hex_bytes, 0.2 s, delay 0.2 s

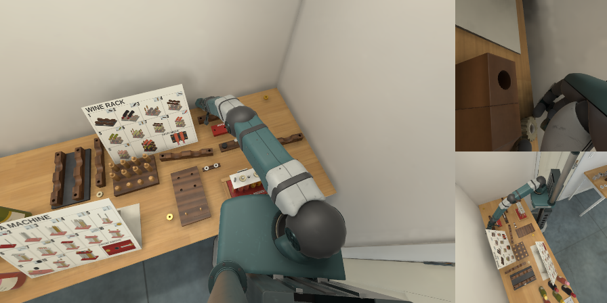R -117 929 732, 26 90 35, -81 0 58, 22, tips 17 21 106, 17 73 108, 6 43 74. Base. Head 4 64. Camera 929, 0 90 44, 100 0 0

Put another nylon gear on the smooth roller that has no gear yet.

800800800800800800DC58008008008077E0801800800800800800800800800
